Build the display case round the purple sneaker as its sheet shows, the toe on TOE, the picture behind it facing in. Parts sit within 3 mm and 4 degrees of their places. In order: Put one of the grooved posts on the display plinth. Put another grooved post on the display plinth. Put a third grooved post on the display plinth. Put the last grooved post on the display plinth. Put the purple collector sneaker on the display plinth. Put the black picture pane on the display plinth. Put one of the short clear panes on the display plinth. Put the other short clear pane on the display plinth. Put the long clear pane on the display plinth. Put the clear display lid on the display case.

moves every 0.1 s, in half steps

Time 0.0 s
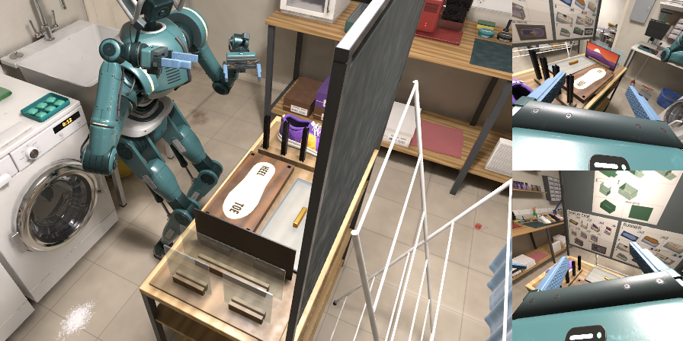C543 R462633503600508494497466406110e395691466 L494689577509517402400501491110e468745661

hold
B500499500
B500496499
B499492498
B499488497
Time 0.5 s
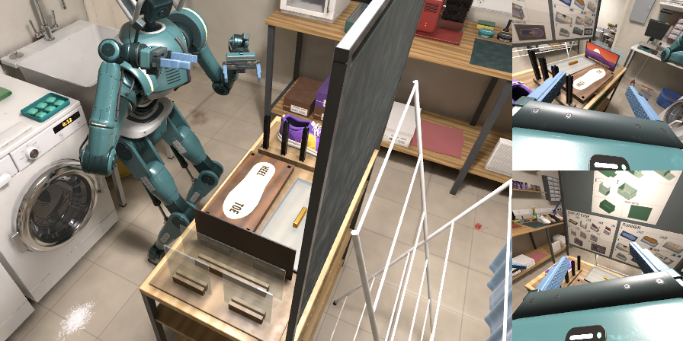C543 R461632501599508494497466406110e394691465 L493689576509517402400501491110e468745660

B499484497
B499481496
B499478495
B498474494
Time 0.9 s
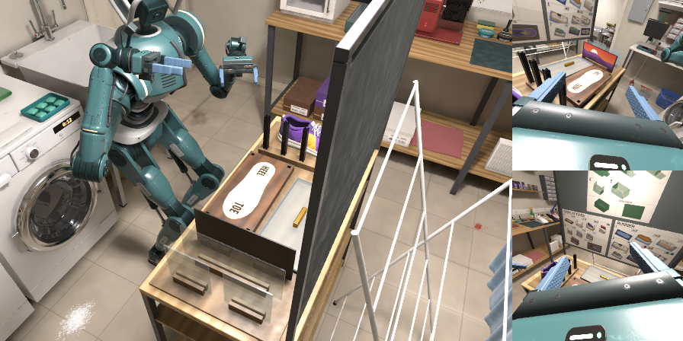C543 R457633494599508493496466406110e389691458 L490689567508517402400501492110e465745652

B498471493
B498468493
B498466492
B497464492
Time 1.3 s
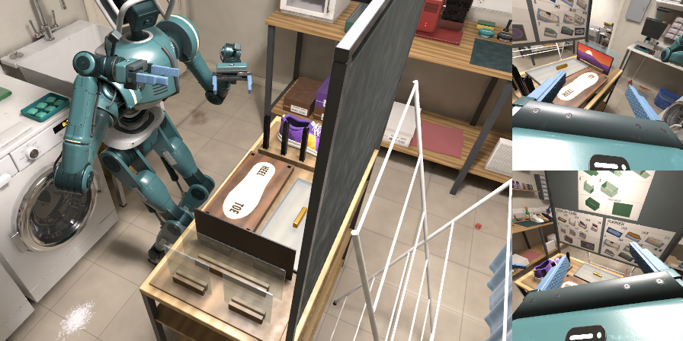C543 R450633481599508491494466406110e381691446 L484689554506517402400501494110e461745638

B497463491
B497461491
B498460491
B498460491
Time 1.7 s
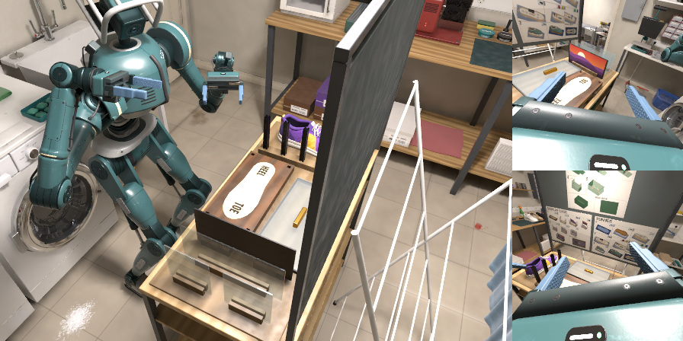C543 R440633465599508488491466406110e371691432 L476689537503517402400501497110e456745622

B497460491
B497460491
B497461491
B498462491
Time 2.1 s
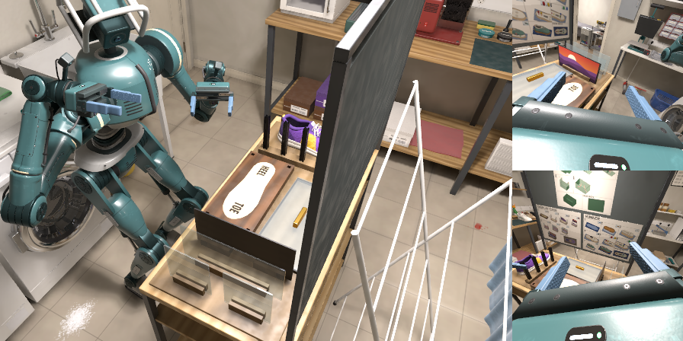C543 R430633448599508485489466407110e360691418 L468689519501517402400501499110e450745605

B498464492
B498465493
B497467493
B498470493
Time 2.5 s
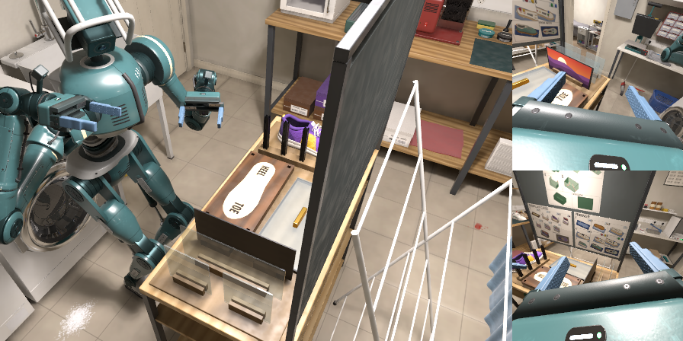C543 R421633434598508483487466407110e350691405 L461689504499517402400501502110e444745591

B498473493
B499476494
B499480495
B499483497
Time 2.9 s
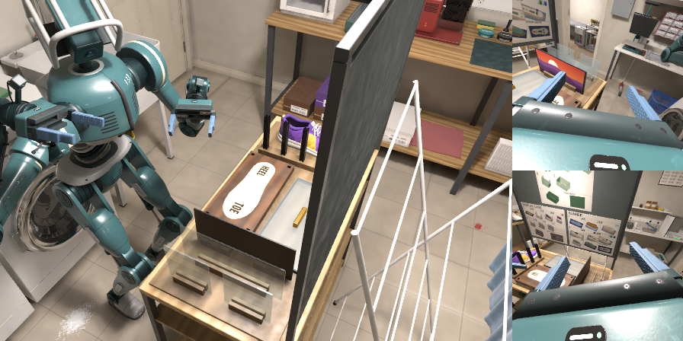C543 R414633424598508481485466407110e343691396 L455689494497518402400501503110e440745581

B499487497
B499491498
B499495499
hold
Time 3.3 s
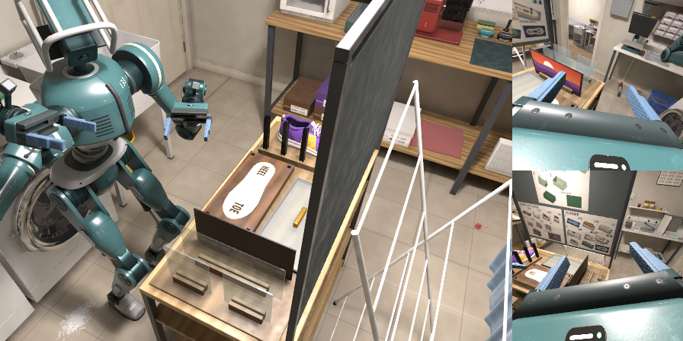C543 R411633420598508481485466407110e340691393 L452689490496518402400501504110e439745577

hold
hold
hold
L500502498502500500500
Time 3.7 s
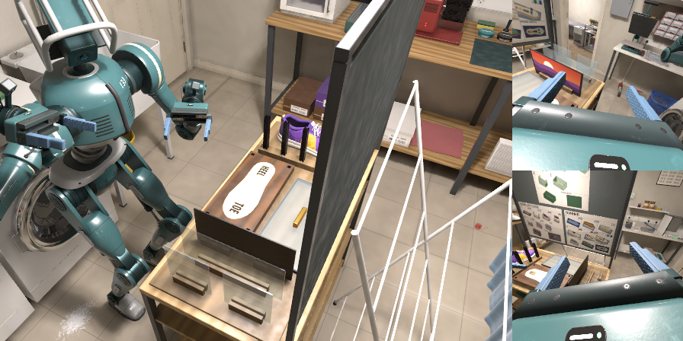C543 R411633421598508481485466407110e340691393 L453689490496517402400501504110e438745577

L499504496506502499500e517492504
L499506492510504499500e532482509
L499510490514506498500e544474514
L500514488518506499500e553464518
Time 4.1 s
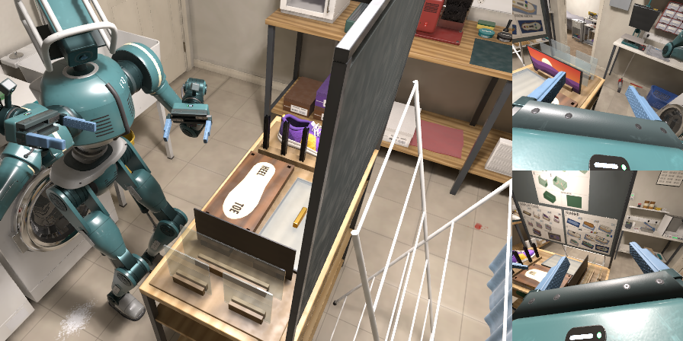C543 R411633420598508481485466407110e340691393 L452690488494524403400502506110e444742578

L506520489524504498500e562454523
L515524492528500498500e569442528
L526528498532496497500e571432532
L539532506536490499500e570420538
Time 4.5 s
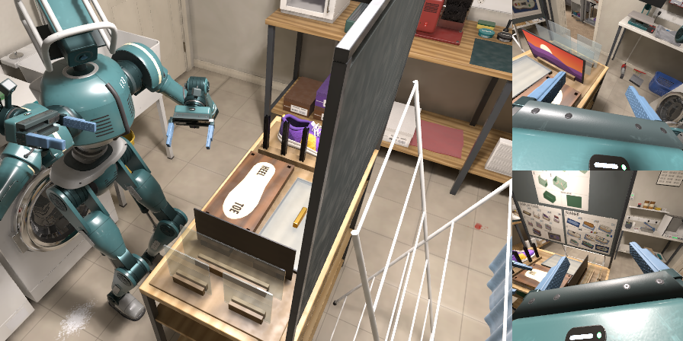C543 R411633420598508481485466407110e340691393 L455695487494542410400502507110e458731584

L555534516538484498500e565410545
L571530528538476498500e558402550
L585526542536468501500e545400556
L597518556535460501500e533394560
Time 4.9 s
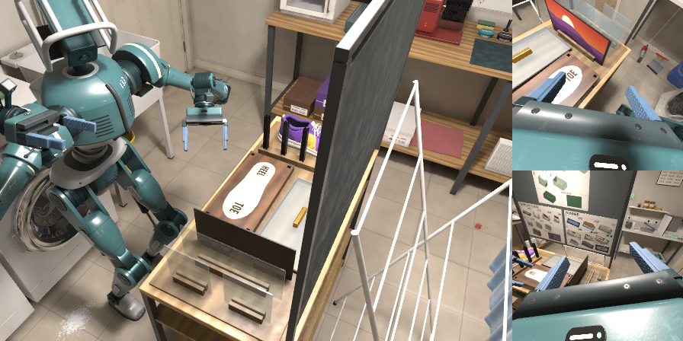C543 R411633420598508481485466407110e340691393 L467701491506562422400502494110e470711594

L608508571531454502500e519394562
L612498585527448502500e505400564
L609490597521446503500e491410564
L604482604514444502500e481420563
